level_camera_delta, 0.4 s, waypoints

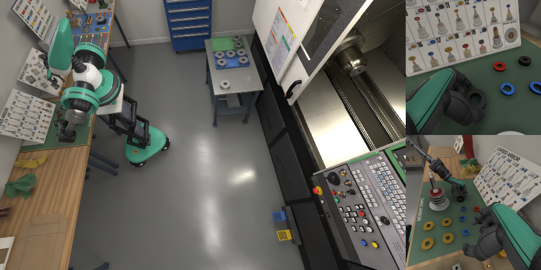R -1320 1165 1084, 45 86 -24, -47 0 -88, 28, tips 15 17 124, 15 77 125, 6 44 74, -10 40 66, -21 39 59. L -1316 1346 775, -7 87 48, 99 0 13, 28, tips 16 -15 125, 14 -74 125, 6 -43 66, -10 -40 59, -21 -40 53. Base. Camera 1361, -2 90 43, 100 2 0

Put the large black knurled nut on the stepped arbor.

R500500500500500500499t500500500i500500500m500500500r500500500l500501500 L512440494501490500485t501477496i503520495m500499497r500498497l500499499 B500500500
